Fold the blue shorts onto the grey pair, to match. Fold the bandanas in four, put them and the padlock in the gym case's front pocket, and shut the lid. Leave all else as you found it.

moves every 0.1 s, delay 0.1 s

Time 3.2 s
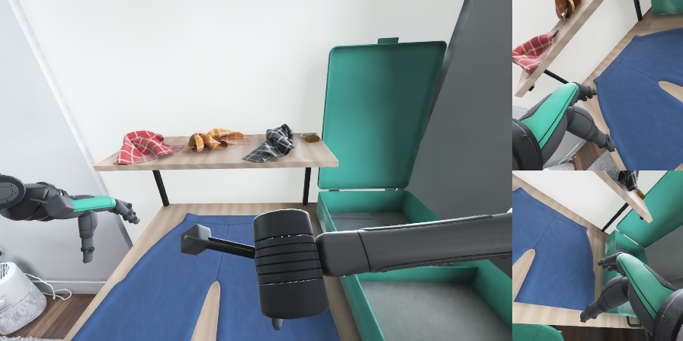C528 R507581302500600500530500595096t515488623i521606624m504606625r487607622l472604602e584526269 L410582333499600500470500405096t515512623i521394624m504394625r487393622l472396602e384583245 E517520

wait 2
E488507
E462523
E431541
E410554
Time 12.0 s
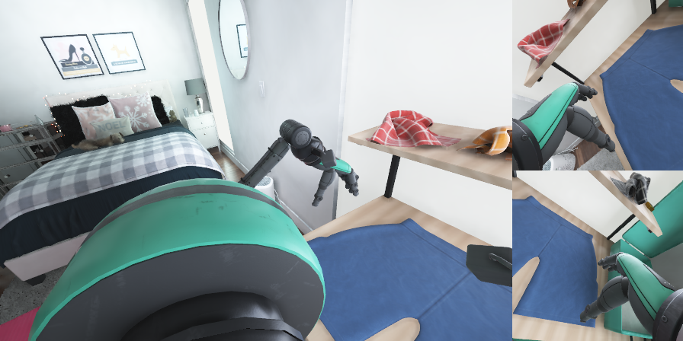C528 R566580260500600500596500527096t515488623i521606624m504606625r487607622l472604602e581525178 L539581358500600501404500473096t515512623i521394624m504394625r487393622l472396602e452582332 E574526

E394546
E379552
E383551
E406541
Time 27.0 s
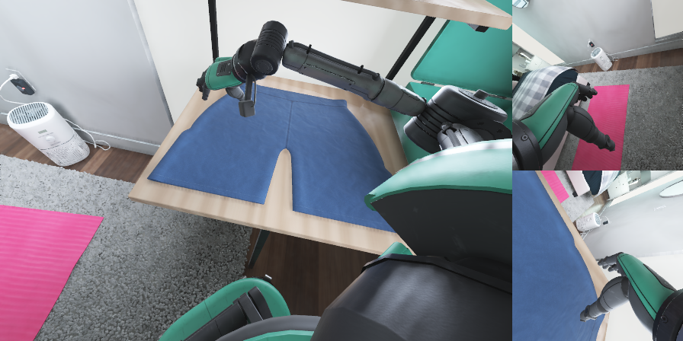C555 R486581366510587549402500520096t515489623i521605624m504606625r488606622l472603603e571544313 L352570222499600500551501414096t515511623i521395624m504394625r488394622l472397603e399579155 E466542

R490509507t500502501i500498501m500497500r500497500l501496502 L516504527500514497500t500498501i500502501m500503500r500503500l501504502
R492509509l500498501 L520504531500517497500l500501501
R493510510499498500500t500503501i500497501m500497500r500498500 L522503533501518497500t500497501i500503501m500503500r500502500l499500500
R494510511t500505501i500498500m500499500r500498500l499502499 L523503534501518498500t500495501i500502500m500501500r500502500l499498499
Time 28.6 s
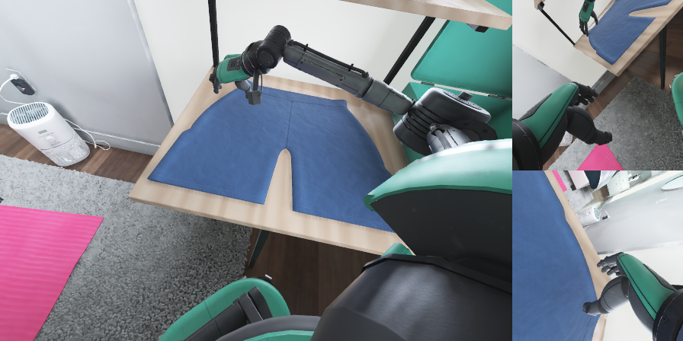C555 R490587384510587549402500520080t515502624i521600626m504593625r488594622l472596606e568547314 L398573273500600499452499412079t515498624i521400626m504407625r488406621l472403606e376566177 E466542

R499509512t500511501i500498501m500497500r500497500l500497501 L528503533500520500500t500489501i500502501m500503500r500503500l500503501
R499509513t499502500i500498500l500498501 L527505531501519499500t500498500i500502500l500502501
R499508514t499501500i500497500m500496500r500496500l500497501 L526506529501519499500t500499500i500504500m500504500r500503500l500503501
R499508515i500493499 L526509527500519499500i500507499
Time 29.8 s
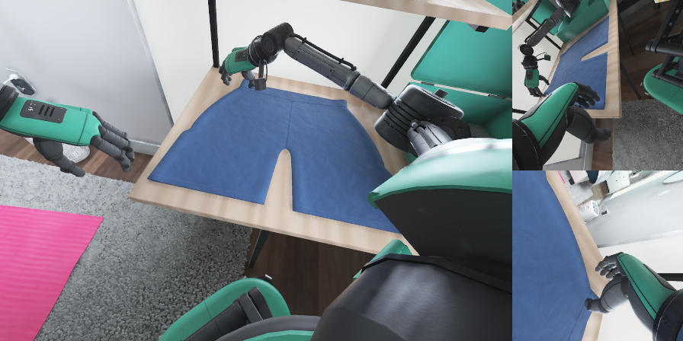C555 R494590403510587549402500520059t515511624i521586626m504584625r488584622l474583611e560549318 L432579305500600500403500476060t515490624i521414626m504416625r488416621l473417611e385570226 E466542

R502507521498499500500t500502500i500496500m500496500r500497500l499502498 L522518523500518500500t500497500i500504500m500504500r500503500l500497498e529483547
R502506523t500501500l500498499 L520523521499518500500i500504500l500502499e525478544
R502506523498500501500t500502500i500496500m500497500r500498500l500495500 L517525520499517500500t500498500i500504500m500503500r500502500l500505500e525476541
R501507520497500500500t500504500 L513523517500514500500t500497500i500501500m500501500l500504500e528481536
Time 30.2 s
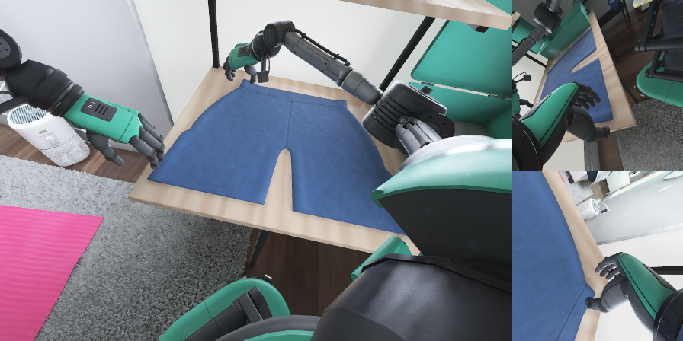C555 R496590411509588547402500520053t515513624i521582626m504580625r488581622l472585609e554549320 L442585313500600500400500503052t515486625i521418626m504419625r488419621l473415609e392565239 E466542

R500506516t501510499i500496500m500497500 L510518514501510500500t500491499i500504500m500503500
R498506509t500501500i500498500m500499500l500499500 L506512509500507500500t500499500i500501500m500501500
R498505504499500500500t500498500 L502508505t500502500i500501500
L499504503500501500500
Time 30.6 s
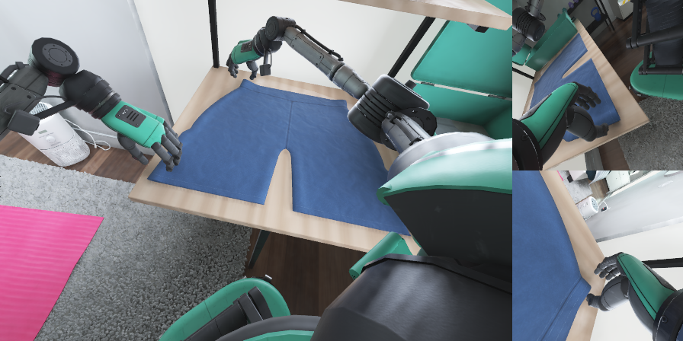C555 R497591418509589546402500520043t515520624i521578626m504578625r488580622l472581609e548549322 L447592318500600500402500519044t515480624i521422626m504422625r488420622l473419609e397562246 E466542

hold
R497505500t500499500
hold
hold
hold
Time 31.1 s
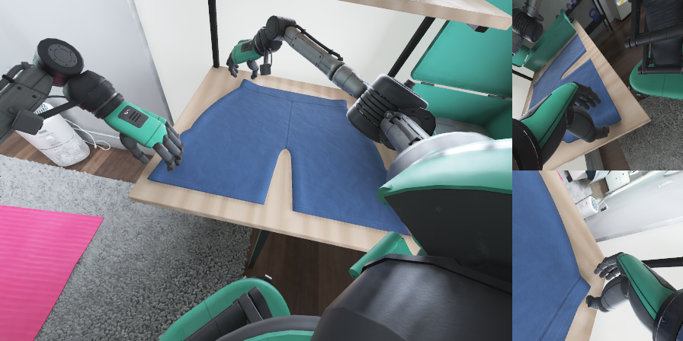C555 R497591418509588546402500520047t515516624i521578626m504578625r488580622l472581609e548548322 L448593318500600500402500520048t515484624i521421626m504422625r488420622l473419609e397562246 E466542

R496506500 L498504503
R496507499 L497505504
R496508499 L497505504
hold
hold
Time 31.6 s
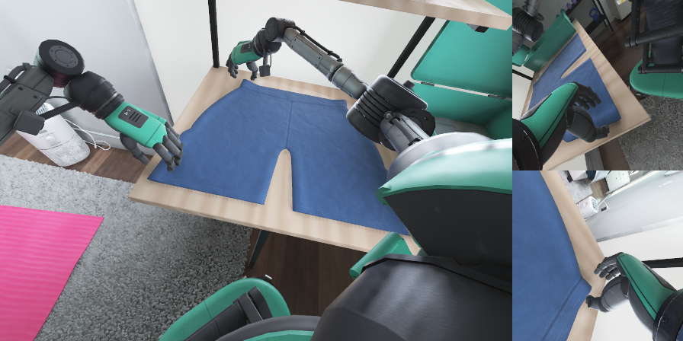C555 R497592418509588546402500520047t515516624i521578626m504578625r488580622l472581609e548549322 L447593319500600500402500520048t515484624i521421626m504422625r488420622l473419609e398562246 E466542

L498503502
hold
R497506500 L498504502
R498509500 L499506502
R499513499498500500500 L499509502
R500516499 L500512502
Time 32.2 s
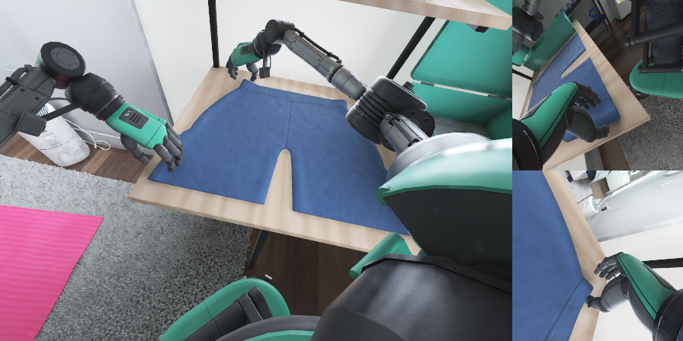C555 R497593418509589546402500520047t515516624i521578626m504578625r488580622l472581609e548549322 L447594319500600500402500520048t515484624i521421626m504422625r488420622l473419609e398562246 E466542

R500517499498500500500 L500513502499500499500
R500515499 L499512502
R498511499 L499509502
R498507499
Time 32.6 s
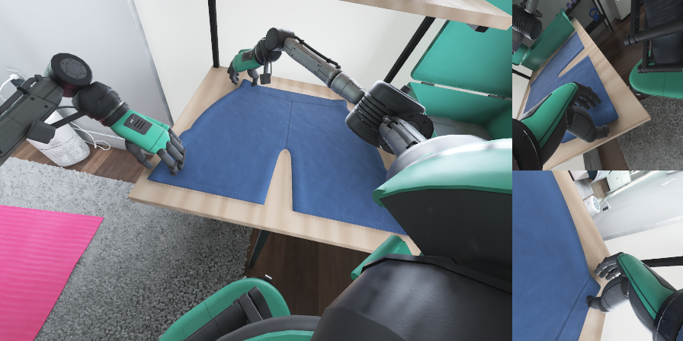C555 R498598417509589545402500520047t515516624i521578626m504578625r488580622l472581609e548551321 L448598319500600500402500519048t515484624i521421626m504422625r488420622l473419609e399563246 E466542

hold
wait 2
R497506500 L498504502
L498505502
R497507501 L498506502
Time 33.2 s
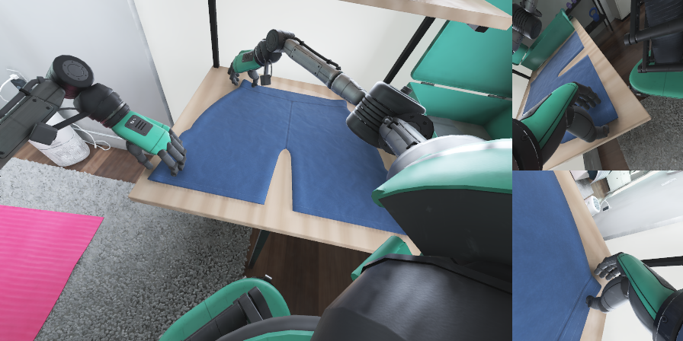C555 R498598417509589545402500520047t515516624i521578626m504578625r488580622l472581609e548551321 L448599319500600500402500519048t515484624i521421626m504422625r488420622l473419609e399564246 E466542

L498506502
hold
R497507501
L498506502m499499500
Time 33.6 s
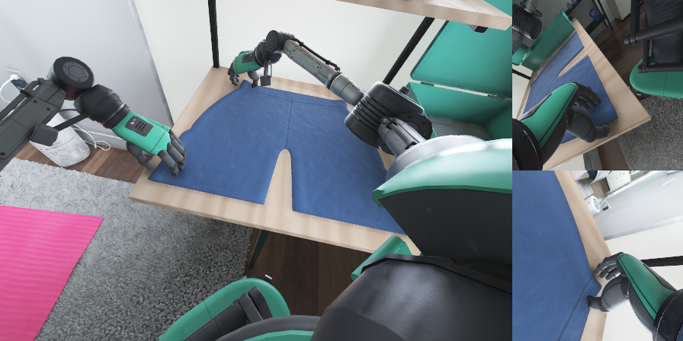C555 R498599417509589545402500520047t515516624i521578626m504578625r488580622l472581609e548551322 L448599319501600500402501519048t515484624i521421626m504422625r488420622l473419609e399564246 E466542

R497508501 Li501500500
R498508501t500501500i500499500r500495500l500496500 Lt500499500i500501500m500500501r500505500l500505500
Rt500507500i500496500m500498500r500493500l500493500 L499507502t500492499i500504499m500502500r500507500l500506500
R499508501t501514498i500493499m500496499 L500506502t500496500i500504500m500504500r500503500l500503500
R500508500t502524495i500487498m500493499r500496500 L500506502t500497500i500505500m500504500r500502500l500501500
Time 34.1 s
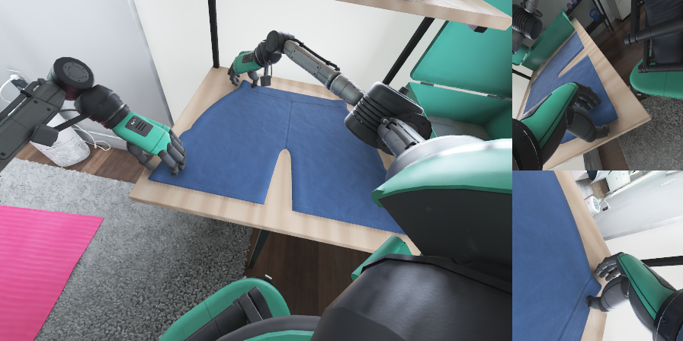C555 R498599418508589545402499520046t515517624i521578625m504578625r488576622l472577609e548551322 L448599319501600500402501519045t515482624i521422625m504423625r488424622l473423609e399564246 E466542

R501508500t502521495i500486498m500493499r500496500l500497500 L500506502t500497501m500504501r500503500l500503500
R500507500t502518495i500487498m500492499r500495500l500496500 Lt500497500i500504500m500504500
R500507500t501514495i500488497m500492498r499494500l500494500 L499506502t500496500i500504500m500504500r500505500l500505500
R500507500t500508498i500491498m500493499r499494500l500494500 L499507502t500496500i500504500m500505500
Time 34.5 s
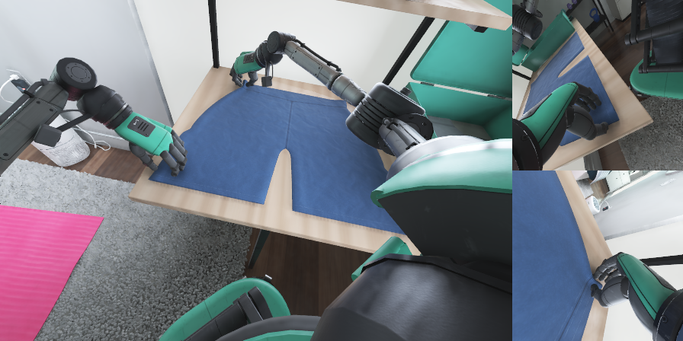C555 R499599417508589545402499520010t517541619i520564624m504569624r488570622l472572609e548552322 L449599319501600500402501520036t515478625i521427625m504428625r488428622l473426609e399564246 E466542

R500507501t500506499i500493499m500494500r500494500l500494500 L500506502t500496500i500504500r500505500l500505500
R500507501t500504499r500495500l500495500 Lt500496500i500504500m500504500
R500508501t501508497i500491498m500495499r500496500l500495500 L499507502t500495500i500504500m500504500r499505500l500505500
Rt500507498r500496500l500496500 L499507502i500504500m500504500
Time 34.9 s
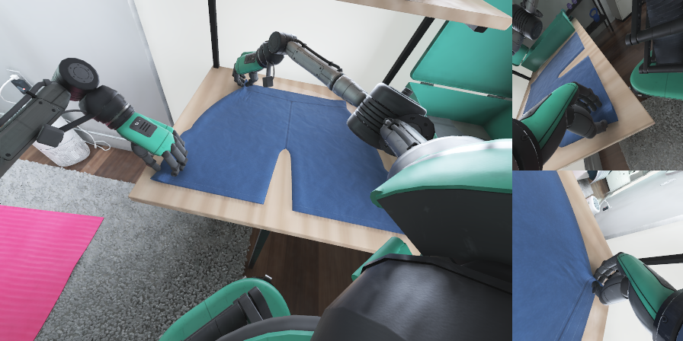C555 R500599417508589545402499520001t517545619i521561624m504562624r487562622l472565609e549552321 L450599319501600500402501519027t515474625i521431625m504432625r488433622l473432609e400564246 E466542

R500509500t501511496i500488497m500495499l500497500 L500507501t500495500i500504500m500504500r500505500l500505500
R501509500t501512495m500495499r500497500l500498500 Lt499495500i500504500m500505500
R501509500498500499500t501513494i499486496m500494499l500498500 L499507502t499495500i500508500r500505500l500505500
R501509501t501514493i499485495m500493498r500497500l500498500 L499507502t500495499i500504500m500505500
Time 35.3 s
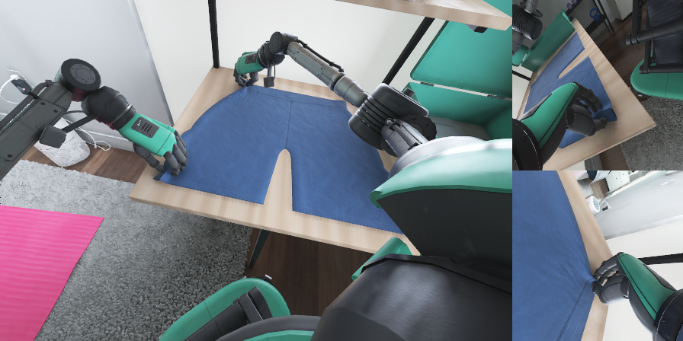C555 R501599417508589545402499520000t517546620i521560625m504560624r487558622l472560609e550552321 L451599319501600500402501519018t515468625i521435625m504436625r488439622l472437609e400565246 E466542

R501509501t501515493l500498500 L499507502t500494500i500505500m500505500r500505500l500505500
R501509501t502516492i500485494m500493497r500498500l500498500 L499507502i500505500m500505500r500505500l500505500
R501509500i500484494l500498500 L499507502t500496500m500505500r500505500l500505500
Rr500499500 Lt500494500i500506500m500505500r500505500l500505500
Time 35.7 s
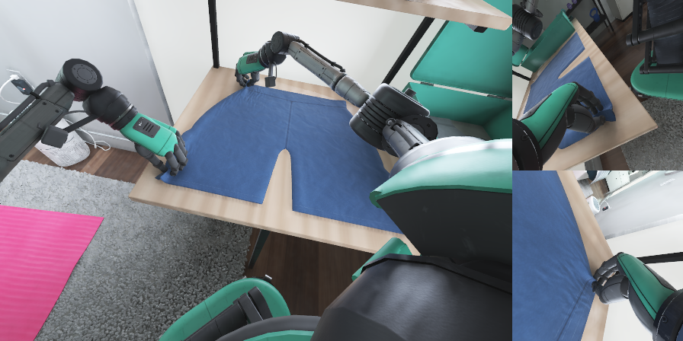C555 R502599417508589545402499520000t517545620i520560625m504559624r487555622l472558609e550552321 L452599319501600500402501519008t515463625i521440626m504441625r487444622l472443609e400565247 E466542

Lt500494500i500506500m500505500r500506500l500505500
Rt501517492r500499500 Lt500492500i500507500m500506500r500506500l500505500
Li500502499m500506500
L497507502t501496498i500502498m500507499
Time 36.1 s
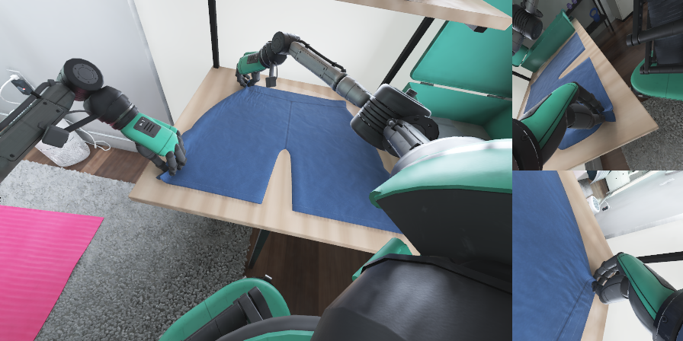C555 R502599417508589545402499520000t517546620i521560625m504559624r487554622l472556609e551552321 L452599319501600500402501519002t514461626i521444627m504445626r487450622l472449609e400565247 E466542

Rm501493497l500499500 Lt502482495i500511497m501505498
Lt503470489i499517494m501507496
Lt505460483i498522491m501509494
hold
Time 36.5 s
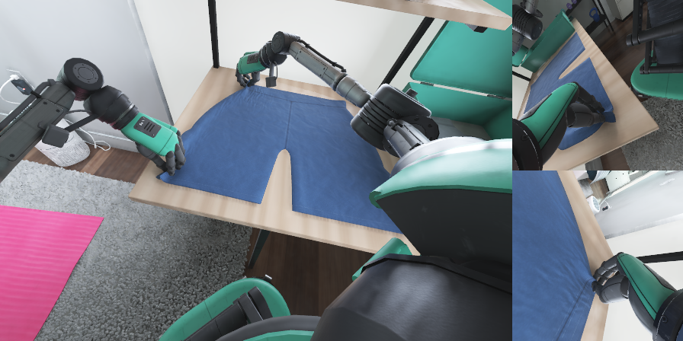C555 R502599417508589545402499520000t517546620i521560625m504559624r487554622l472556609e551552321 L452599319501600501402501520000t514461626i521445627m504447627r487452622l472451609e400565247 E466542

hold
hold
hold
R498509501499500500500 L498506502
R499508501 L499503501
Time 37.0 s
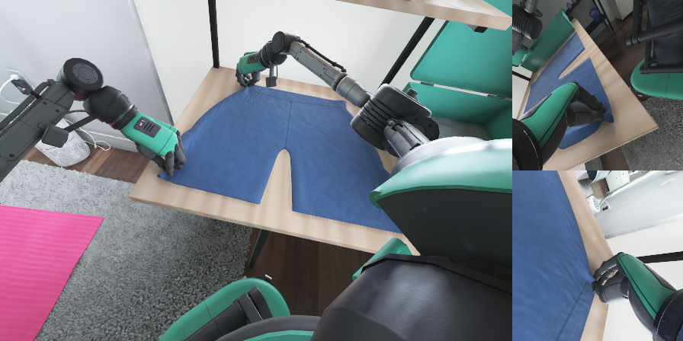C555 R502599417508589545402499520000t517546620i521560625m504559624r487554622l472556609e551552321 L452599319501600501402500520000t513457625i524447627m503445626r487451623l472451609e400565247 E466542

R499505500500500502500 L501498501499501502500
R500502500502500505500i499483494 L503491501
R501497499503500508500 L507483501500500503500
R503491499504500509500m500492497 L510478499500500504500
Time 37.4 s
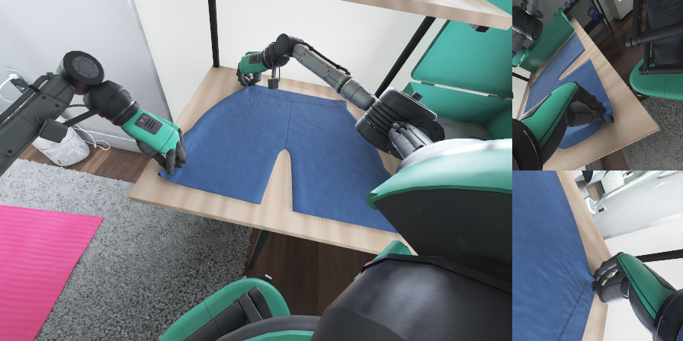C555 R503598417503588547402493520000t517545621i520560625m504559624r487554622l472556609e554552319 L453595318498600500402498520000t513457625i524447627m503445626r487451623l472451609e400564246 E466542

R502491498504500508500r500499500 L513477498500500504500
R502494499504500506500t501515493i500484494 L516477498500500503500e521477525
R503495500503501504500t501514494i500485495m501494498 L518478498500500502500e521472526
R504495501503501503500t500506498i500490497m501496499l500499500 L519480498500500502500e524473527
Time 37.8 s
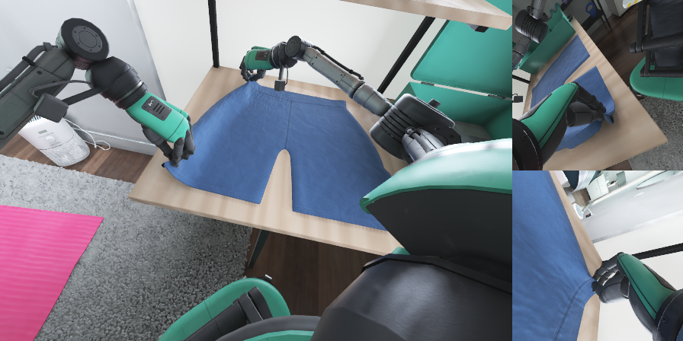C555 R504593416492585553404479519000t517545621i521560626m504558625r487553622l472556609e561552317 L460584317492600501402492520000t513457625i524447627m503445626r487452623l472451609e400559249 E466542

R505494500503501503500t500504499i500491497r500499500 L520480498500500502500
R505495500502502503500 L520480497e531474528
R505495501502502503500 L520479497500500501500e530465527
R504495501502502502500 L519481497500500502500e530458527
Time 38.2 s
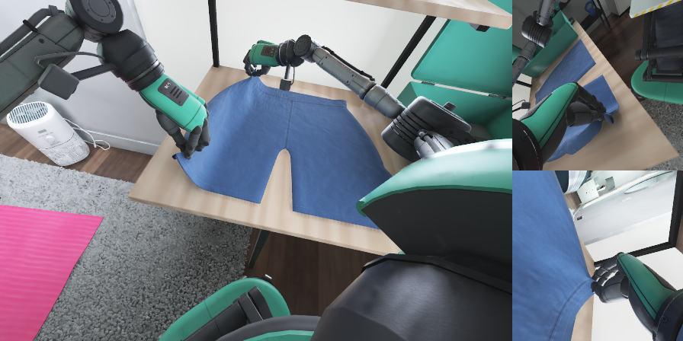C555 R506587416485581557406470519000t517544622i521559626m505558625r487552622l472555609e566552314 L469575315489599502403489520000t513457625i524447627m503445626r487452622l472451609e400553252 E466542

R504497501502502502500 L519481498500500502500e532455528
R504497502502503503500 L519481498500500502500e536454527
R504498502502503502500 L518480498500500502500e540456525
R503495502501503502500 L517480498500500501500e543457524
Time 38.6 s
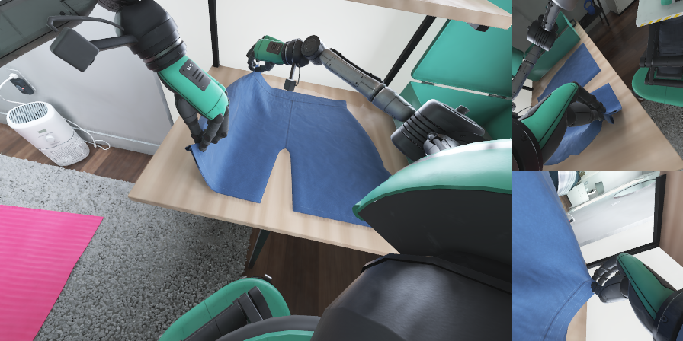C555 R507583415479577560409461518000t517544622i521559626m505558625r487552622l472555609e570551312 L478566314485599502403485520000t513457625i524447627m503445626r487452622l472451609e401540256 E466542

R502498502500502501500 L514485498500500501500e544461522
R501500503500502500500 L510488499e544465520
R500502503500502499500 L505492501500500500500e543470518
R499505503499502498500 L501497501e542476518
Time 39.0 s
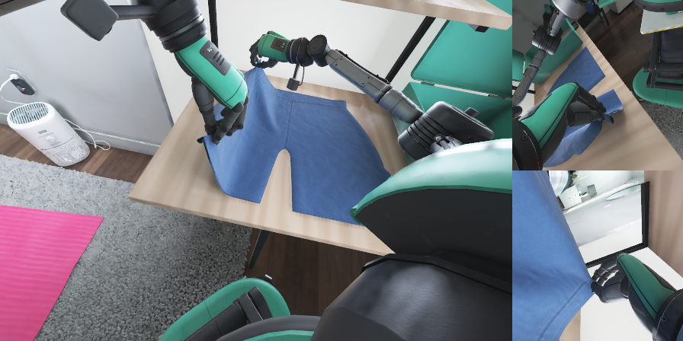C555 R509579415475574563412456517000t517544622i521559626m505558625r487552622l472555609e572551311 L484559312483598503404483520000t513457625i524447627m503445626r487452622l472451609e403529258 E466542

R498507503
hold
hold
hold
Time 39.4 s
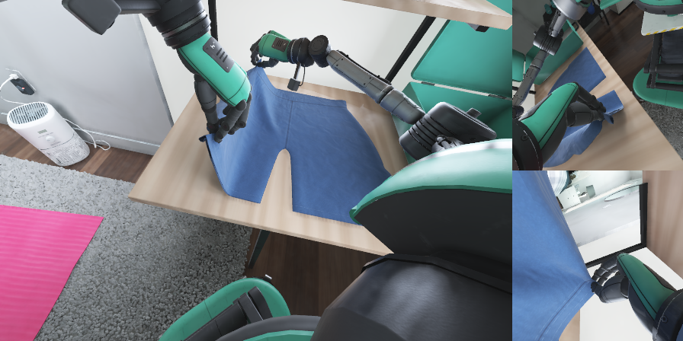C555 R509579415474573563412455517000t517544622i521559626m505558625r487552622l472555609e573550310 L485558312483598503404483520000t513457625i524447627m503445626r487452622l472451609e403526258 E466542

hold
hold
R497505504 L497500501
R498504504 L497499500
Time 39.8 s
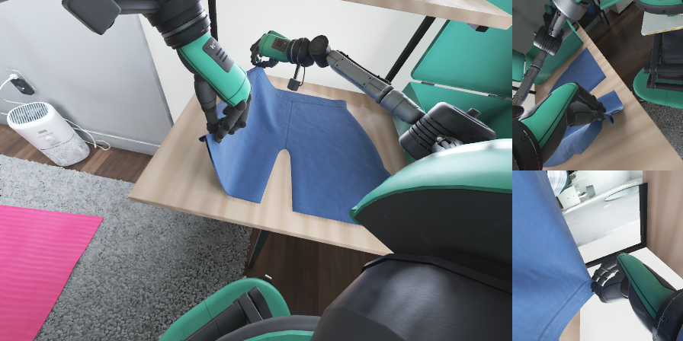C555 R509579415474573563412455517000t517544622i521559626m505558625r487552622l472555609e573551310 L485558312483598503404483520000t513457625i524447627m503445626r487452622l472451609e403526258 E466542

R498504503
hold
hold
hold
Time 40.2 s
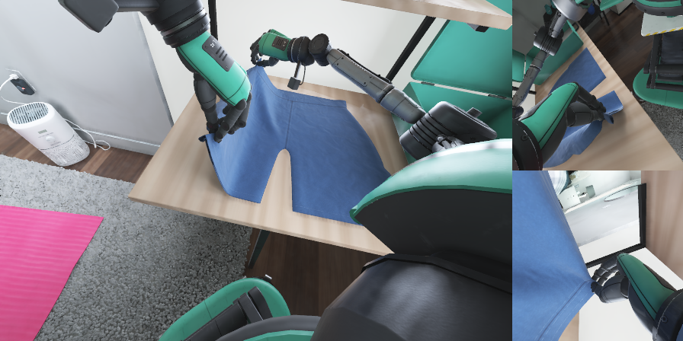C555 R509578415474573563412455517000t517544622i521559626m505558625r487552622l472555609e573550310 L485558312483598503404483520000t513457625i524447627m503445626r487452622l472451609e403526257 E466542

hold
hold
hold
B498498500
B493493500
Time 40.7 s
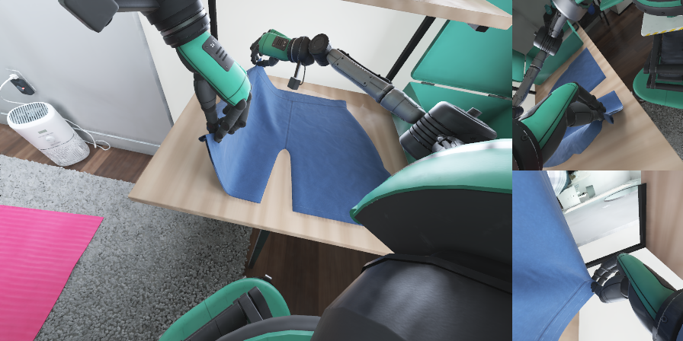C555 R509578415474573563412455517000t517544622i521559626m505558625r487552622l472555609e573550310 L485558312483598503404483520000t513457625i524447627m503445626r487452622l472451609e403526257 E466542

B488488500
B483483500
B479479500
B476475500
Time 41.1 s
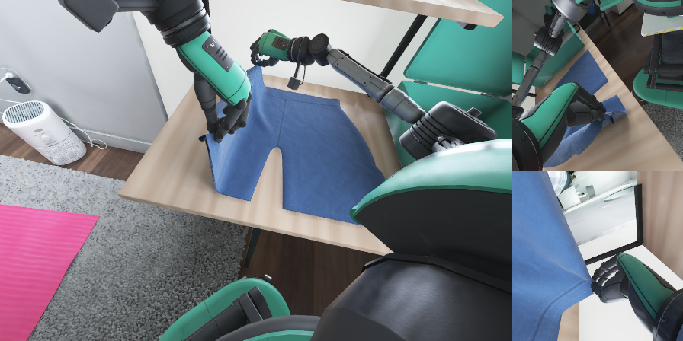C555 R509578415474573563412455517000t517544622i521559626m505558625r487552622l472555609e571550311 L485558312483598503404483520000t513457625i524447627m503445626r487452622l472451609e402526258 E466542

B473472501
B470469501
B469468500
B468467500
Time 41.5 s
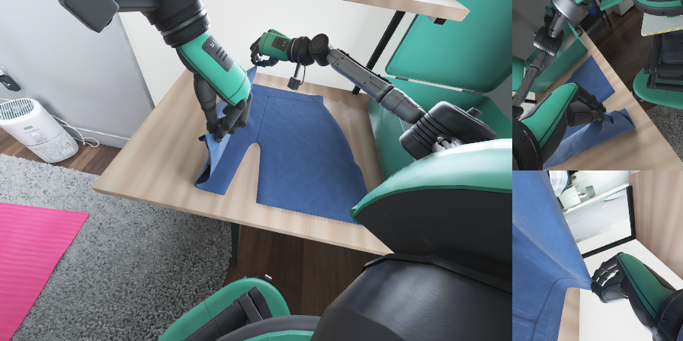C555 R509578415474573563412455517000t517544622i521559626m505558625r487552622l472555609e571550311 L485558312483598503404483520000t513457625i524447627m503445626r487452622l472451609e401526258 E466542

L497501501500500500500 B468467500
B468468501
L497501502 B471470500
B473472500
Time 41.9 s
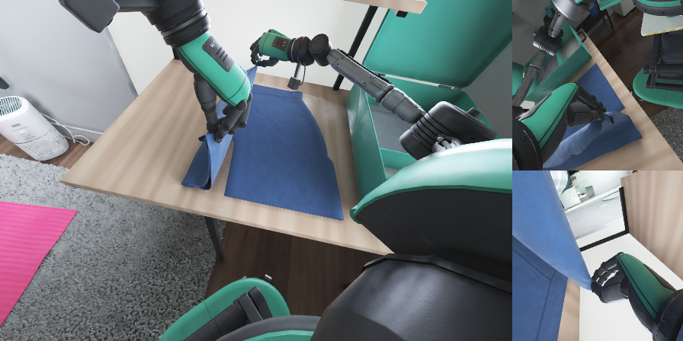C555 R509578415474573563412455517000t517544622i521559626m505558625r487552622l472555609e571550311 L485558312482598503404482520000t513457625i524447627m503445626r487452622l472451609e401526258 E466542

B477476500
R509503502499500500500 B481481501
R518497500500499504500 L525497500 B486486499
R517497500500499505500t499507498i499491497 B488488499
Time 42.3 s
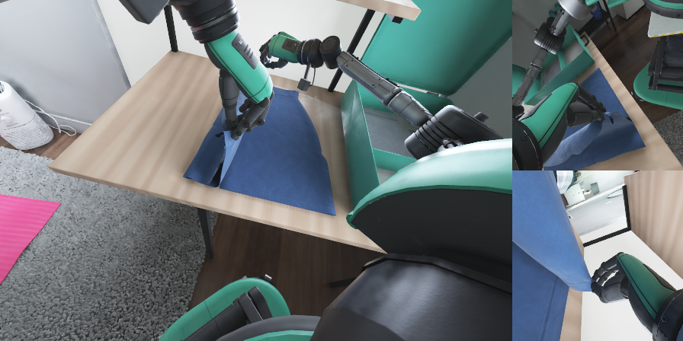C554 R522577416478575562411459518000t517544622i521559626m505558625r487552622l472555609e591549310 L497557313485599502403484520000t513457625i524447627m503445626r487452622l472451609e426522262 E466542

R507499500500500503500t499506498 B491491499
R498499500
hold
R498500500
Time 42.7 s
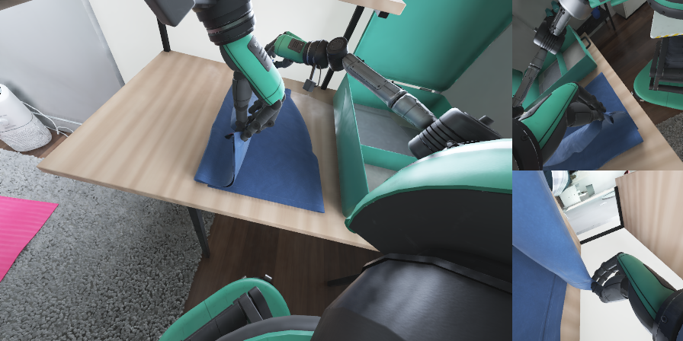C554 R523577416475574563412455518000t517544622i521559626m505558625r487552622l472555609e591550308 L499557313483598503404482520000t513457625i524447627m503445626r487452622l472451609e428521263 E466542

hold
hold
hold
hold
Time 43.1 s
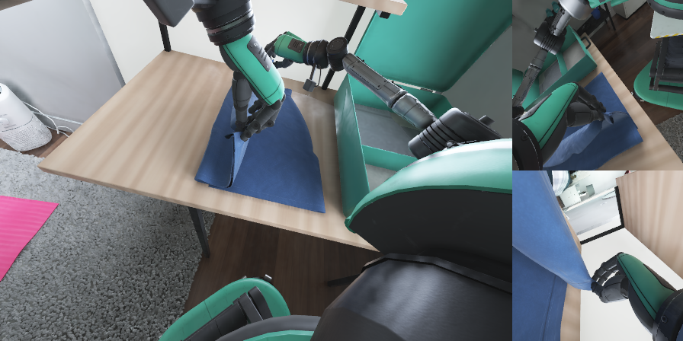C554 R523577416475574563412455518000t517544622i521559626m505558625r487552622l472555609e591549308 L499557313483598503404483520000t513457625i524447627m503445626r487452622l472451609e428521262 E466542

hold
hold
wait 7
L501500499
L502501499e500495499
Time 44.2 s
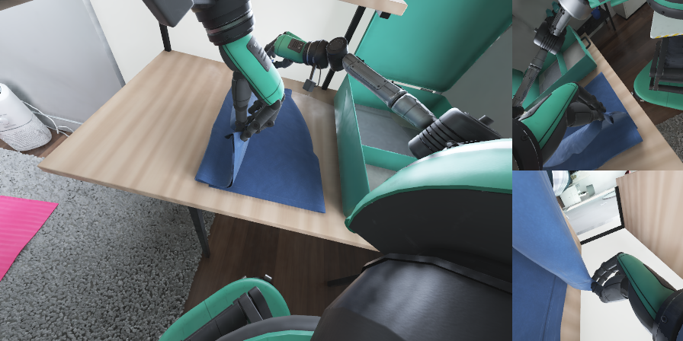C554 R523577416475574563412456518000t517544622i521559626m505558625r487552622l472555609e591549308 L499557313483598503404483520000t513457625i524447627m503445626r487452622l472451609e428521262 E466542

R501501499 L506503498501500499500e500493499
R502502499500500499500 L510504497503500499500e500492499
R503503499500500498500 L514507496504501499500e502492500
R503504499 L517509496504501499500e503492500
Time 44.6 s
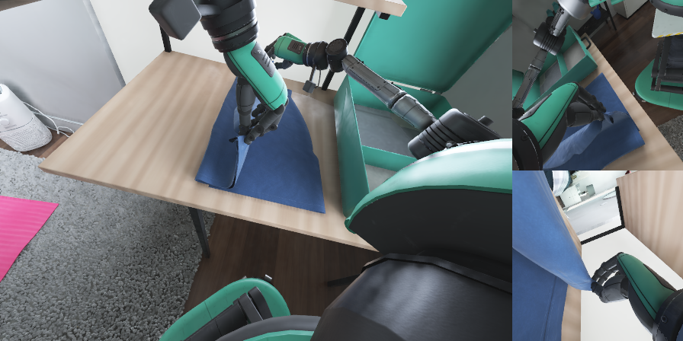C554 R523578416476574563412456518000t517544622i521559626m505558625r487552622l472555609e591550308 L502558313484599504404483520000t513457625i524447627m503445626r487452622l472451609e428519262 E466542

R503505499500500498500 L520510495504500498500e504496501
R504505499 L521511495504500498500e505501502
R504503499500501498500 L521511495505501498500e505502502
R504505499500501498500 L521512494505501498500
